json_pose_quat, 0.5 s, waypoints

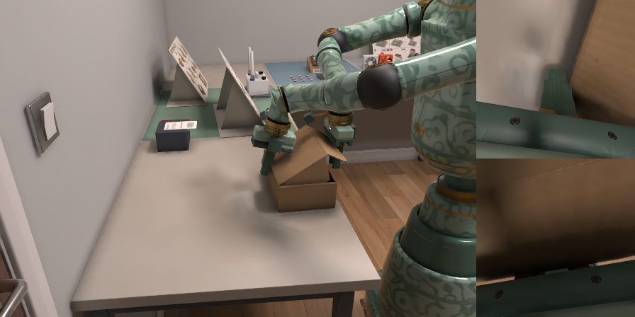R 384 21 860, 3 0 -100, 13 -99 0, 22. L 587 70 861, 25 4 -97, -96 -13 -25, 0. Base. Camera 607 1050 1370, 5 -90 -43, -100 -4 -4
{"right": {"position": [0.384, 0.021, 0.860], "rotation": [0.001, -0.998, -0.067, -0.016], "gripper": 0.022}, "left": {"position": [0.587, 0.070, 0.861], "rotation": [0.098, -0.747, 0.652, -0.083], "gripper": 0.000}, "base": [0.000, 0.000, 0.000]}

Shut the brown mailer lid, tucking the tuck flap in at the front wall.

{"right": {"position": [0.394, 0.021, 0.834], "rotation": [-0.002, -0.998, -0.068, -0.001]}, "left": {"position": [0.587, 0.069, 0.843], "rotation": [0.097, -0.748, 0.652, -0.083]}}
